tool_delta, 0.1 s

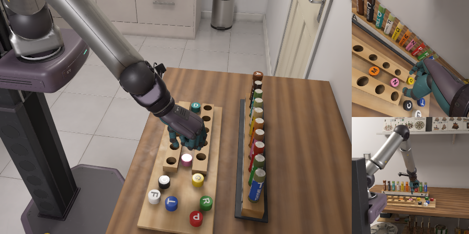R 27 581 563, 0 100 0, 98 0 -19, 28, tips 15 17 124, 15 76 125, 6 43 74, -10 40 66, -21 39 59. Base. Camera 685, 0 65 76, 100 1 0

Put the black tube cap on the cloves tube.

R448465530500500500499t499500501i500500500m500500500r500500500l500500500 B500500500
